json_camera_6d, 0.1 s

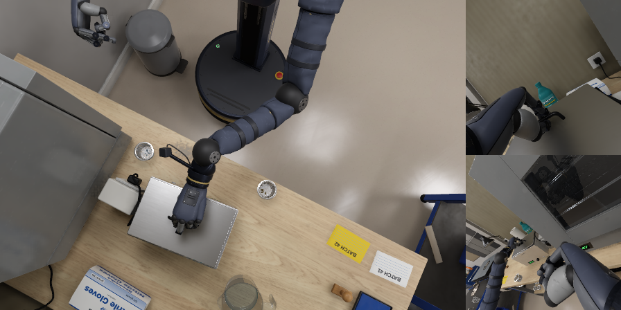R -311 -299 834, 83 51 20, -54 83 12, 0, tips 21 44 81, 18 48 125, 6 44 74, -10 40 66, -22 39 60. L -146 187 885, -22 64 73, 22 -70 68, 0, tips 15 -36 123, 23 -51 126, 6 -52 124, -10 -43 56, -22 -42 51. Camera 1112, 0 -13 -99
{"right": {"position": [-0.311, -0.299, 0.834], "rotation": [0.108, 0.210, -0.972, -0.542, 0.832, 0.119], "gripper": 0.000, "thumb": [0.021, 0.044, 0.081], "index": [0.018, 0.048, 0.125], "middle": [0.006, 0.044, 0.074], "ring": [-0.010, 0.040, 0.066], "little": [-0.022, 0.039, 0.060]}, "left": {"position": [-0.146, 0.187, 0.885], "rotation": [-0.951, -0.310, -0.017, 0.216, -0.701, 0.680], "gripper": 0.000, "thumb": [0.015, -0.036, 0.123], "index": [0.023, -0.051, 0.126], "middle": [0.006, -0.052, 0.124], "ring": [-0.010, -0.043, 0.056], "little": [-0.022, -0.042, 0.051]}}

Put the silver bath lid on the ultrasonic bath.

{"right": {"position": [-0.311, -0.299, 0.834], "rotation": [0.109, 0.210, -0.972, -0.542, 0.832, 0.119], "gripper": 0.000, "thumb": [0.021, 0.044, 0.081], "index": [0.017, 0.048, 0.125], "middle": [0.006, 0.044, 0.075], "ring": [-0.010, 0.040, 0.067], "little": [-0.022, 0.039, 0.060]}, "left": {"position": [-0.145, 0.186, 0.883], "rotation": [-0.951, -0.310, -0.015, 0.219, -0.703, 0.677], "gripper": 0.005, "thumb": [0.015, -0.032, 0.124], "index": [0.023, -0.053, 0.127], "middle": [0.006, -0.055, 0.123], "ring": [-0.010, -0.043, 0.055], "little": [-0.021, -0.041, 0.051]}}
